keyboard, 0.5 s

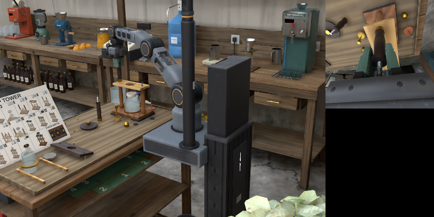R -273 529 2205, 0 100 0, 66 0 75, 24. Base. Camera 833, -1 34 94, 100 4 0

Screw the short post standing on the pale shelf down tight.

> s1 q12 z15
